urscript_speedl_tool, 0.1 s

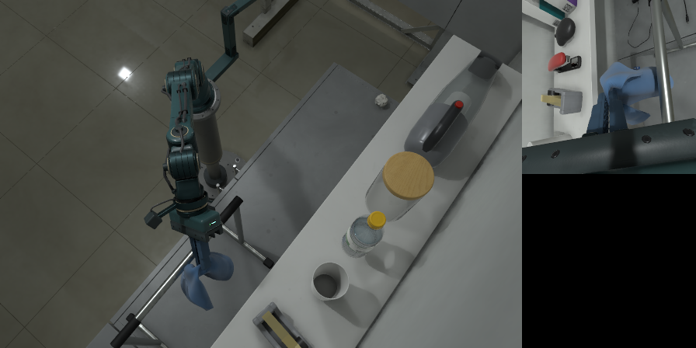R -119 956 173, 12 67 -73, -73 56 39, 4. Camera 2313, 0 93 36, 100 0 0

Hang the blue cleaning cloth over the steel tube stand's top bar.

speedl(in_tool([0.020, 0.002, 0.009, -0.04, 0.05, -0.04]), a=5)
rq_move(255)
